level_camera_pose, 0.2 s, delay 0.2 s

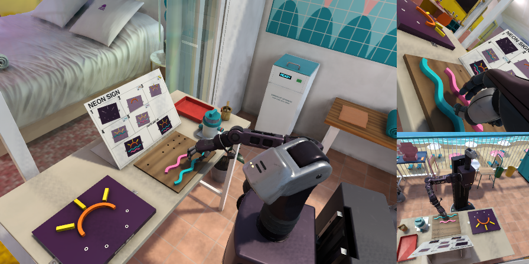R 58 759 735, -28 96 1, -96 -28 1, 19, tips 15 39 102, 18 71 105, 3 71 105, -7 27 56, -16 28 52. Base. Camera 812, 5 64 77, 100 -8 0
R515690434472596501404472501019t500500500i500500500m500500500r500500500l500500500 B500500500

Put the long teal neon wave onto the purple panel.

R514695434473596501404473500019t500500501r499500501l501500500
